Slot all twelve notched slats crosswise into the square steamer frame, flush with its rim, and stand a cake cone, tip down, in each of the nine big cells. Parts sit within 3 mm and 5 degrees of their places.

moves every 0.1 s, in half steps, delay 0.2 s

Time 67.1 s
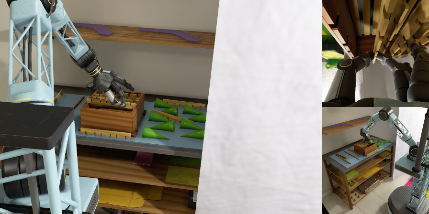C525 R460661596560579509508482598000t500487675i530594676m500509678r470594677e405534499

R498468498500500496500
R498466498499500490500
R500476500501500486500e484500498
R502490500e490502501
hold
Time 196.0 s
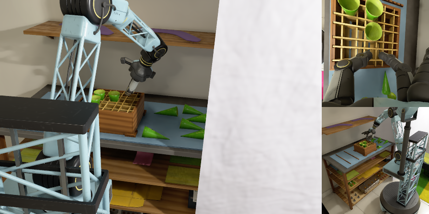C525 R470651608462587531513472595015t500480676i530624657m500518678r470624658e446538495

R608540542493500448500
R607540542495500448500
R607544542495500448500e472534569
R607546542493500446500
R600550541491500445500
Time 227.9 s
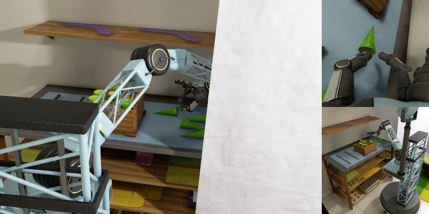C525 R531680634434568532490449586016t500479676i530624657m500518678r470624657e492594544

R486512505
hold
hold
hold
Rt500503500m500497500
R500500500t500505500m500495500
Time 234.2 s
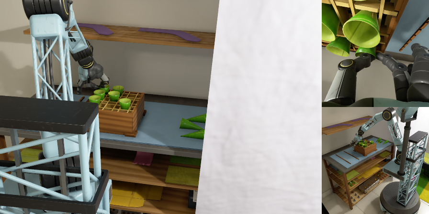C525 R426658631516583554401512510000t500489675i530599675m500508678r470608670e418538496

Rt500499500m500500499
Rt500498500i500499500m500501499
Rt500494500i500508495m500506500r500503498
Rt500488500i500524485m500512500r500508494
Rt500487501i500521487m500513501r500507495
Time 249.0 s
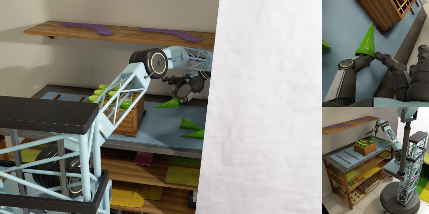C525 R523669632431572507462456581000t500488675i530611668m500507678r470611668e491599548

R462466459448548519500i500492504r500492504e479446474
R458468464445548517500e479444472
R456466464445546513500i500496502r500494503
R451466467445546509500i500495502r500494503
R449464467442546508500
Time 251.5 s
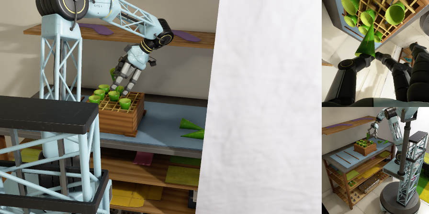C525 R454626589434573516515533407000t500488675i530595676m500507678r470595676e429537497

R471534495482522504500e500494484
R488528497492510501500e506498497
R498516500496504500500
R498506500
hold
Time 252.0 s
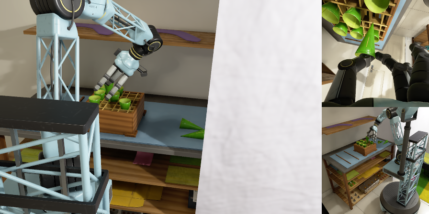C525 R446633587435574517491515401000t500488675i530595676m500507678r470595676e427535490

hold
R502520498500498498500
R504542496498498496500
R506566495498500496500
R506580495498500496500
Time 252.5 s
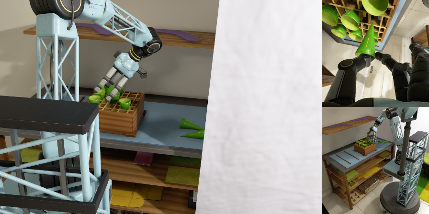C525 R446636587436575516492514401000t500488675i530595676m500507678r470595676e427535491

R504580498
R500568500
R500548498
R500530500
R500514500
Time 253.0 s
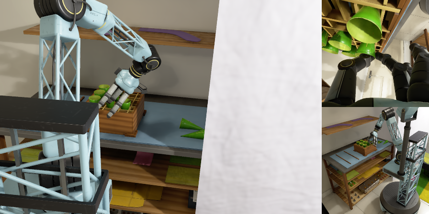C525 R447655586437576515492513401000t500488675i530595676m500507678r470595676e425540502

hold
hold
hold
Rt500509496m500486494
Rt500503499m500495498
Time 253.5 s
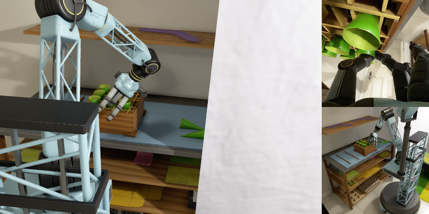C525 R446658586437576515492513401000t500488675i530595676m500507678r470595676e425541504

Rt500499500m500501500
hold
Rt500499500
Rm500500499
Rt500497499m500502499
Rt500492500i500510495m500509500r500510495
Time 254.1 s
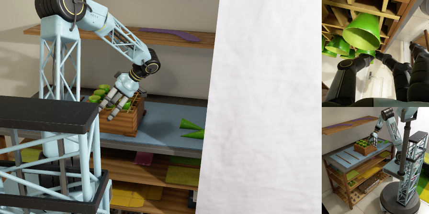C525 R447658586437576515492513401000t500487676i530595676m500509678r470595676e425541504

Rt500488500i500519489m500513500r500517491
Rt500487501i500520488m500513501r500519489
Rt500488500i500519487m500512500r500516489
Rt500488500i500513491m500511500r500512491
Rt500488500i500508493m500511500r500510492
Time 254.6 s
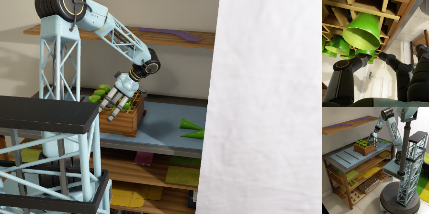C525 R447658586437576515492513401020t500477676i530610668m500520678r470610669e425541504

Ri500504497m500509500
Rt500496500i500502498r500503497
hold
R500496500
R502476500i500503497r500504496
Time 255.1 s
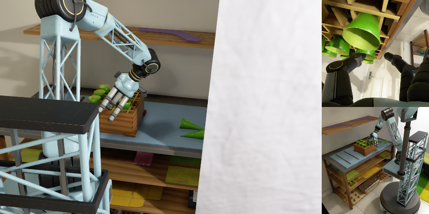C525 R447658586437576515492513401049t500463676i530625657m500535678r470624658e425541504

R508456499500500498500
R538456496497500494500
R574470495497502490500e506502503
R606486492497502486500e510510523
R621496488498502482500i500504496e517514534
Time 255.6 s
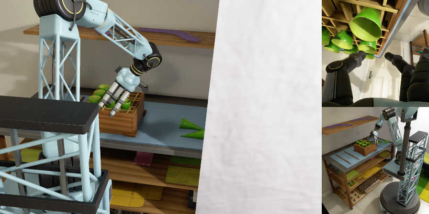C525 R450651586439578514492512401050t500463676i530622659m500536678r470622660e426539500

R629510488496502482500
R627524488494502482500
R625534488492504483500
R625536486492504483500
R623540486492504481500
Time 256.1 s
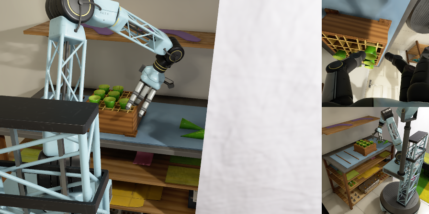C525 R481651583451586513492510401050t500463676i530622659m500536678r470622659e431543511

R623544484492504481500
R621546484492506483500e540546560
R623546486492506483500e544550560
R623546486492506481500e547550554
R621546484494506480500e551550547
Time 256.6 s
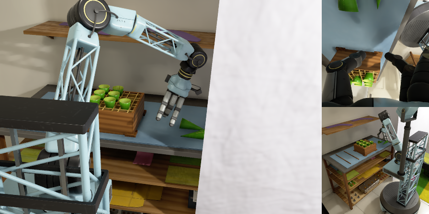C525 R515662578465593508489504401050t500463676i530622659m500536678r470622659e442554527

R613544485494506482500
R599540488494504484500
R574530493497504488500
R548520495497502490500
R522508498499502494500
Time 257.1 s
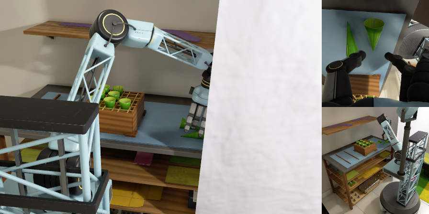C525 R545673575479598503485499401050t500463676i530622659m500536678r470622659e456567539

hold
hold
hold
hold
hold
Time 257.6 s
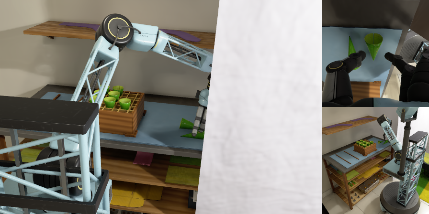C525 R552675574482598502484499401050t500463676i530622659m500536678r470622659e459570541

R500514504
R501530506500498500500
R501544506
R498548502
R498542500
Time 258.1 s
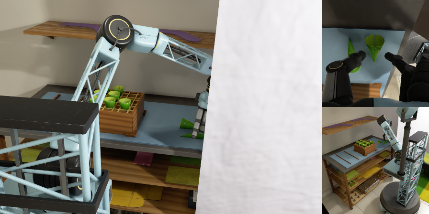C525 R552680575483598502485499401050t500463676i530622659m500536678r470622659e460571542

R500528500
R500512500
hold
hold
hold
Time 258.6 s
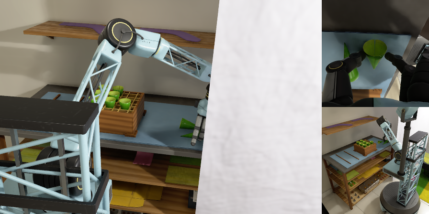C525 R552688575483598502485499401050t500463676i530622659m500536678r470622659e461574544

Rt500503500i500503498m500497500r500503497
Rt500507500m500493500
Rt500510500m500490500
Rt500501500i500501499m500498500r500503497
Rt500502499i500496503m500497499r500501499
Rt500503499i500493506m500495499r500499501
Ri500493506m500495499r500499501
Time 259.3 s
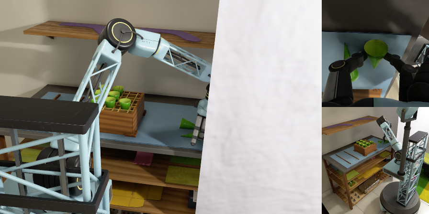C525 R552688575483598502485499401038t500468676i530624657m500530678r470621660e461574544

Ri500494505r500499501
R494492501i500495504
R482480498500500498500r500499501
R457476494i500497502e457476490
R429484491e438466486
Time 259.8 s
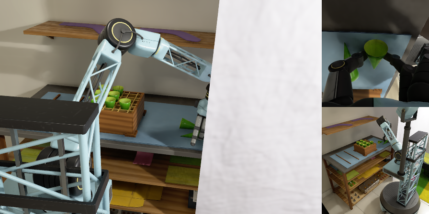C525 R551687575483598502485499401037t500469676i530616664m500529678r470619662e461574544

R409494491e432460478
R400496487e429458473
R398500486498500502500e431462470
R398502488e433464468
R404504487e437468468
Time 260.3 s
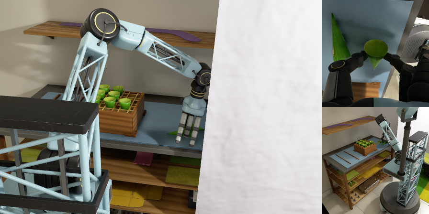C525 R533684573484599502485500401037t500469676i530613666m500529678r470619662e445564539

R410504489
R431510493
R461516496500500500500
R488516499
R498508498
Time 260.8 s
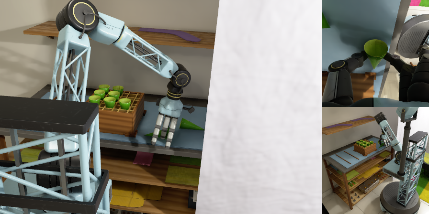C525 R508685570483599502485499401037t500469676i530613666m500529678r470619662e429556530

hold
R500500500
hold
hold
Rt500502500m500497500
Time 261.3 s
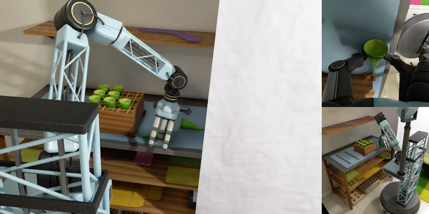C525 R507687569483599502485499401037t500469676i530613666m500529678r470619662e429556530

Rt500501500m500499500
Rt500499500m500501500
hold
Rt500499500m500501500
Rt500498500m500501500
Rt500497500m500503500
Rt500496500m500504500
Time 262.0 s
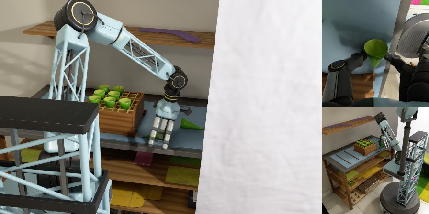C525 R507687569483599502485499401040t500467676i530613666m500531678r470619662e429556530

Ri500506496r500503497
Rt500497500i500509493r500504496
Ri500509493r500505495
Ri500505495m500501500r500505496
R500496500r500503497
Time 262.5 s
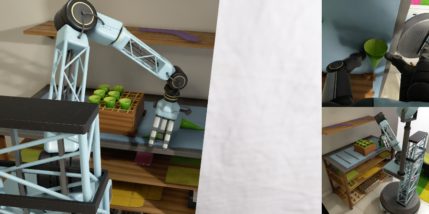C525 R507687569483599502485499401048t500463676i530619662m500535678r470618663e429556530

R500474500i500504496r500504497
R500452500i500503497r500505496
R500446500i500503497r500505496
R500456500r500505496
R500474500i500503497
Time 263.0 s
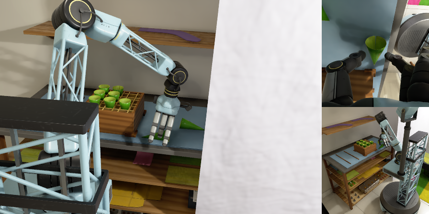C525 R507680569483599502485500401050t500462676i530619662m500535678r470621660e428554527

Ri500503497
hold
hold
R508494503497496508500t500502500i500509492m500498500
R517488506494494517500t500505500i500509492m500494500e535524533
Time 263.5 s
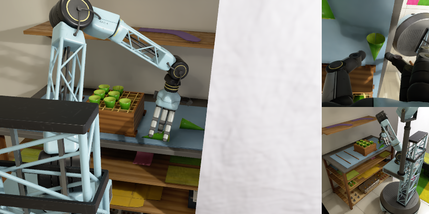C525 R507676569483599502485499401050t500462676i530616665m500535678r470624657e427552524

R529488509492492525500t500509500m500491500e551542553
R533488511493490531500t500511500m500489500e570550560
R539492512493488535500t500512500m500489500
R541500512493488537500t500502499m500497499
R542510514495488537500t500503499i500502498m500495498r500497503
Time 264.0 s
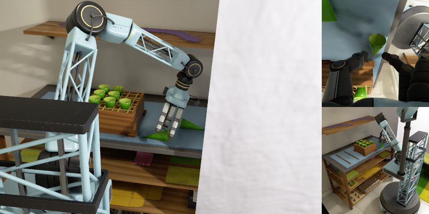C525 R512673572465593494492491401031t500471676i530620661m500526678r470624657e437559533

R538520516497488536500t500502500i500505496m500497500r500500499
R534530515498490538500t500504501m500496501r500501499
R525534514499492534500r500502498
R517530510500494526500t500501500m500499500r500501499e567548512
R505518506501496514500t500503499i500500499m500495498r500496503e542522500
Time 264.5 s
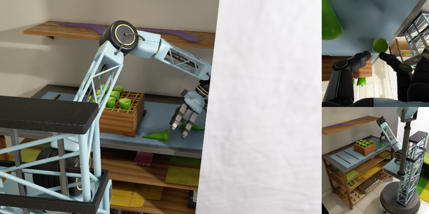C525 R521677575438577485507486401020t500477676i530622659m500519678r470624657e463576545

R500508502503500506500t500502500i500502498m500499500r500500501e518506496
R500502500t500502500i500503497r500501499
hold
Rm500501500
R492508499
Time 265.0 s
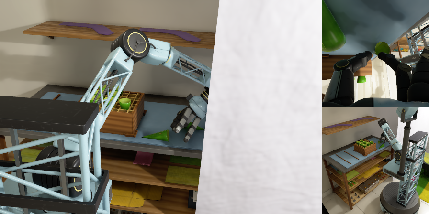C525 R523680576431571485510488401015t500479676i530621660m500517678r470624657e473583546

R478522496i500504496
R467532495
R467532495500498498500
R478522496
R488510499
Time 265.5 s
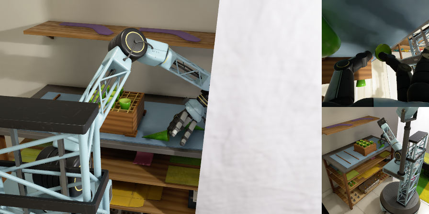C525 R518685576431571485510488401015t500480676i530622660m500518678r470624657e471583547

hold
hold
Rt500501500i500503497m500499500
Rt500505500m500495500
hold
Rt500505500m500495500
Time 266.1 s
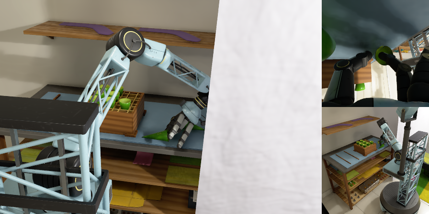C525 R516687575432571484511488401014t500480676i530621660m500518678r470624657e469582548

Rt500505500m500495500
Rt500505500m500495500
Rt500505500m500495500
Rt500505500m500496500
Rt500504498i500503497m500493497r500498502
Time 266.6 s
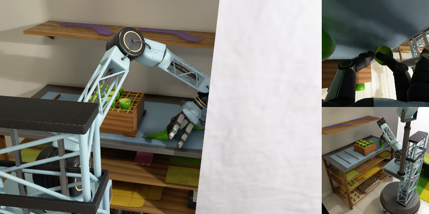C525 R516687575432571484511488401000t500487676i530621661m500510678r470624657e469582548

R500500498t500508496i500499501m500486493r500495504
Rt500512494i500495504m500480489r500493506
Ri500493505r500492506
R500496500t500512494i500492506m500480490r500492506
R500478500i500492506r500492506
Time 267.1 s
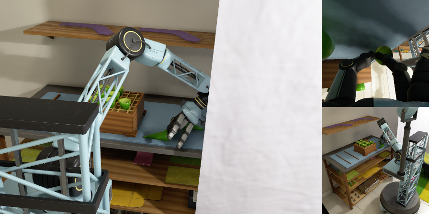C525 R516687575432571484511488401000t500489675i530617664m500508678r470619661e469582548

R500452502i500492505r500492505
R495426509510494501500i500495503r500492505
R489410515522484502500t500512495r500492505
R484404526538472500500i500496502r500492505
R477404534550462499500i500495503r500492504
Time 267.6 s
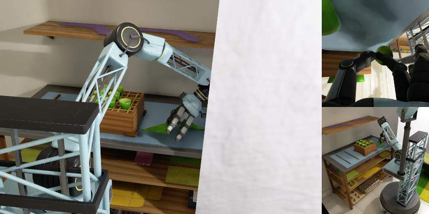C525 R515676577432572486514493401000t500490675i530606671m500508678r470607669e467577544

R474410541558456496500i500495503r500491504e473438446
R472420543560456494500i500496502r500493503
R468430543558454492500
R466438539557454488500
R460444542557454486500i500498501
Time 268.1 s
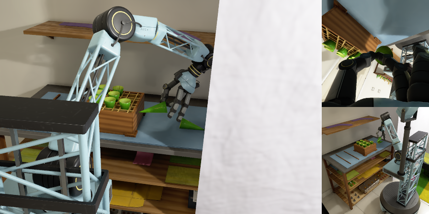C525 R509653587438578498549537421000t500489675i530600674m500508678r470596675e461561530

R456450540555456483500
R456456540554456481500
R454458541554454479500
R450464539552452475500
R448466539550454473500
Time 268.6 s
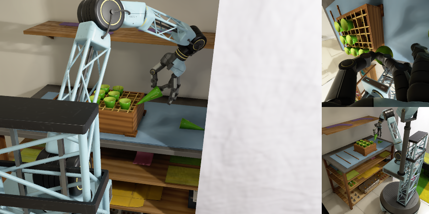C525 R498639598447584515580555475000t500490675i530598675m500508678r470595676e453548515

R443470538549454471500
R443474538549454469500
R439478536547454465500
R437484536547454463500
R437488536545456462500
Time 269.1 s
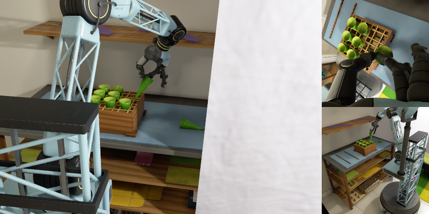C525 R484631609460585533589529534000t500490675i530598675m500508678r470595676e445539500

R441490536543458462500
R447498531537462464500
R456510526529470469500
R471522517518482480500
R487526507509492491500
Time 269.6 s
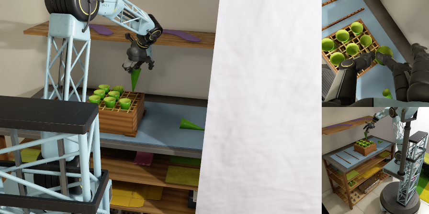C525 R468629619471581551570481569000t500490675i530598675m500508678r470595676e439534487

R496518502504496498500
hold
hold
R502520498502502502500
R502544496504502502500
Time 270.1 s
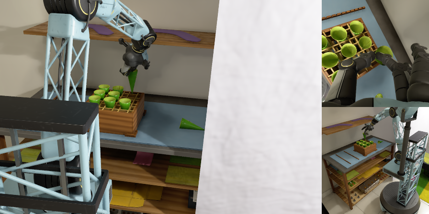C525 R466633621473580554563472572000t500490675i530598675m500508678r470595676e438534486

R502568496504502504500
R501582494
R500580496502500502500
R500566498e503512534
R500546500
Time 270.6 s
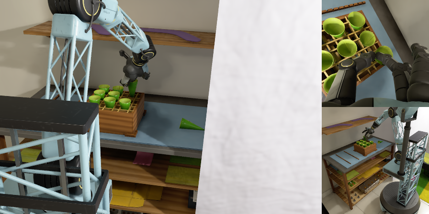C525 R466648620472578557565472571000t500490675i530598675m500508678r470595676e440535490

R498530500
R500514498
hold
R500500500
hold
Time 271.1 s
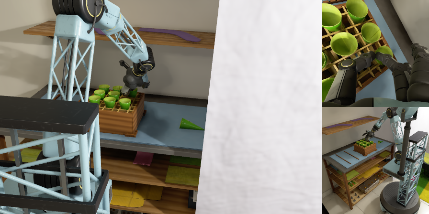C525 R466658619472577557565471570000t500490675i530598675m500508678r470595676e441537496

Rt500509496i500499500m500485493
Rt500503499m500495498
Rt500499500i500501500m500501500
Ri500501500
Rt500499500
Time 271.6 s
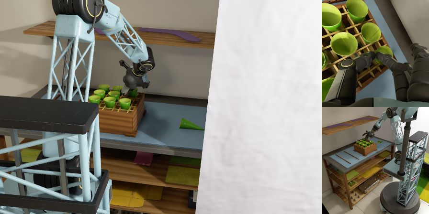C525 R466657620472577557565471570000t500489675i530597676m500509678r470595676e441537496

Rt500499500m500500499
Rt500497500i500501499m500503500r500502499
Rt500492500i500510494m500508500r500511495
Rt500492500i500515491m500508500r500516491
Rt500495500i500519487m500505500r500521488
Ri500515489r500518488
Ri500512491r500513491
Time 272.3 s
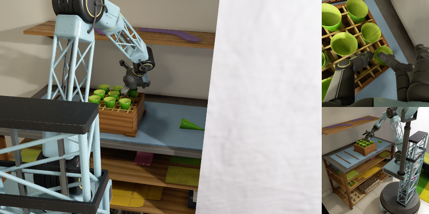C525 R466657620472577557565471570013t500481676i530609669m500517678r470606670e441537496

Ri500507494r500506494
Ri500504497r500505496
Ri500502498e512498495
hold
Re517500492
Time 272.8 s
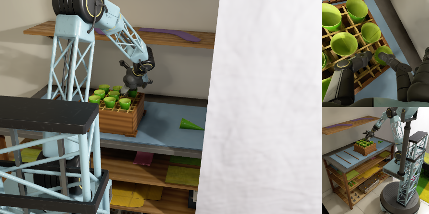C525 R466658620472577557565471570014t500480676i530624657m500518678r470624658e441537496

hold
Re515500492
hold
Re516498494
R500496500
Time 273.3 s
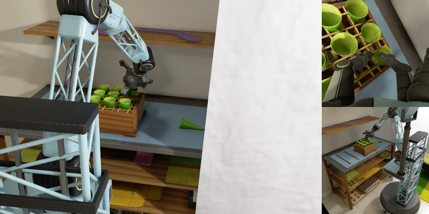C525 R466657620472577557565471571014t500480676i530625657m500518678r470625657e444537494

R502474500
R504452498498500498500
R523454486493504489500
R546472475486506477500
R568504471481510468500
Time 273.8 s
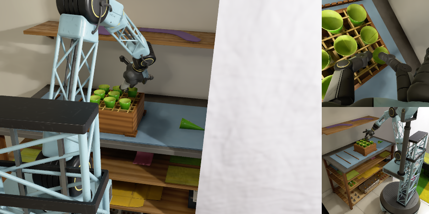C525 R467651619474578556565471570014t500480676i530625657m500518678r470625657e445536491

R584528474478512460500
R592544477478512456500
R598548476477510454500
R598550476477510454500
R596550479479512454500
